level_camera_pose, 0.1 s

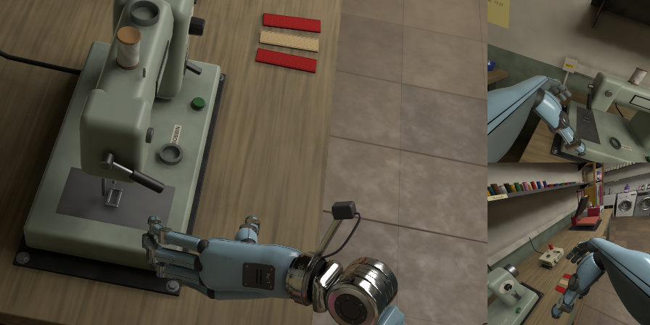R 412 720 971, -72 66 -23, -19 13 97, 108, tips 16 23 126, 25 155 127, 7 155 127, -11 156 122, -28 156 103. L 72 911 585, -13 55 82, 99 0 16, 108, tips 16 -23 126, 25 -155 127, 7 -155 127, -11 -156 122, -28 -156 103. Camera 1965, 11 79 60, 99 -14 0
R603680493428566477481513597108t500500500i500500500m500500500r500500500l500500500 L518728396487555582599500516108t500500500i500500500m500500500r500500500l500500500

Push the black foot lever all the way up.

L518734401486555582598500517108
